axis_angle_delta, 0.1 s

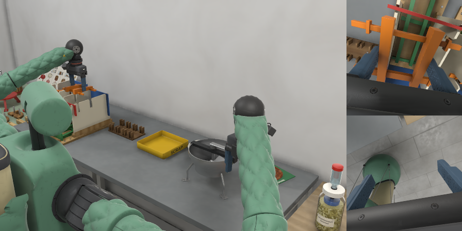R 425 -513 1120, 0 1 -100, -14 -99 0, 110. L 638 652 1082, -1 -1 -100, -8 100 -1, 79. Base. Camera -449 -1043 1736, 67 63 -39, 68 -73 -1

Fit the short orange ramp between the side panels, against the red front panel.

right position: 0.0 0.0 0.0
left position: -0.1 3.1 -1.8; rotation: 0.29 -0.11 -0.95 2.1; gripper: 6.9
base: 0.0 0.0 0.0
